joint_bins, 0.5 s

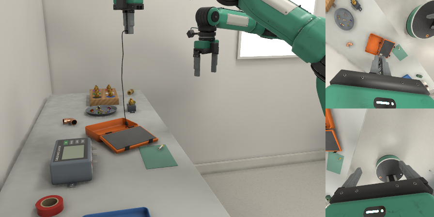R joints 99 3 -86 80 98 -96 77, 571 102 236, 0 0 -100, 0 -100 0, 110. L joints 122 -9 126 37 48 98 69, 765 330 396, 0 0 -100, -100 -1 0, 8. Torso joints 581. Camera -86 1134 441, 62 -73 -28, -76 -65 0

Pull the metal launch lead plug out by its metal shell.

128 128 128 128 128 128 128 255 127 133 126 129 126 123 113 0 128
